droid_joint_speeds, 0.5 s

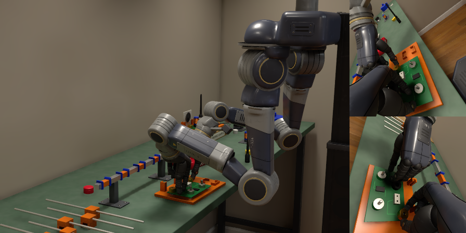R joints 41 23 -85 105 30 -69 -9, 375 26 37, 0 0 -100, 51 86 0, 6, tips 12 31 124, 17 60 125, 7 44 70, -10 42 62, -21 40 56. L joints 43 4 -37 108 41 -105 -76, 347 129 36, 1 0 -100, -12 99 0, 5, tips 15 -33 125, 15 -62 126, 6 -44 74, -10 -40 66, -21 -39 60. Torso joints 620. Base. Camera -312 1389 533, 47 -86 -19, -88 -48 1

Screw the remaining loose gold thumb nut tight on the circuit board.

[0.00, 0.00, 0.00, 0.00, 0.00, 0.00, 0.00, 0.85, -0.021, -0.037, 0.009, 0.008, 0.035, 0.010, 0.000, 0.000, 0.000, 0.000, 0.000, 0.000, 0.000, 0.000, 0.000, 0.00, 0.00, 0.00, 0.00, 0.00, 0.00, 0.00, 0.92, 0.000, 0.000, 0.000, 0.002, 0.002, 0.001, 0.000, 0.000, 0.000, 0.000, 0.000, 0.000, 0.000, 0.000, 0.000, 0.000, 0.000, 0.000, 0.000]
